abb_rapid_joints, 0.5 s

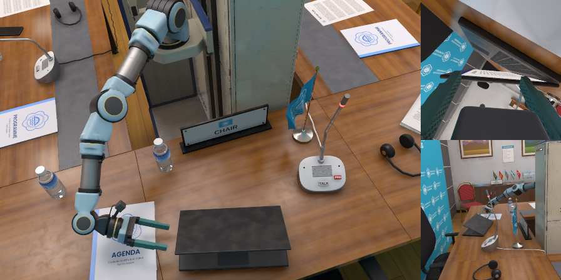R joints 47 99 41 31 24 81 34, 818 -341 817, 36 88 -32, -88 21 -42, 80. Torso joints 728. Camera 1303 -262 1893, -59 12 -80, 29 95 -7
MoveAbsJ [46.8,98.9,41.4,31.0,23.9,81.2,33.8], vmax, fine, tool0;
g_MoveTo 80.0;
Set_torso [728.0];

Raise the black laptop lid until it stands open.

MoveAbsJ [46.2,99.6,41.5,30.4,23.9,80.8,33.4], vmax, fine, tool0;
